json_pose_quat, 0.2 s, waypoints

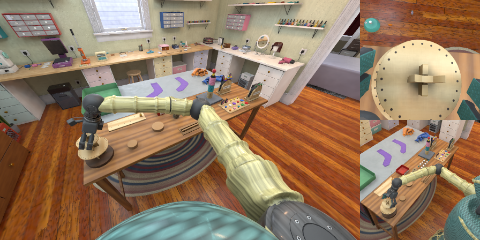R 660 309 164, 1 50 -87, 100 -1 1, 112. Base. Camera 130 -25 667, 71 -22 -67, -30 -95 0
{"arm": {"position": [0.660, 0.309, 0.164], "rotation": [0.180, -0.685, -0.682, -0.184], "gripper": 0.112}, "base": [0.000, 0.000, 0.000]}

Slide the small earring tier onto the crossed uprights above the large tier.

{"arm": {"position": [0.660, 0.289, 0.198]}}
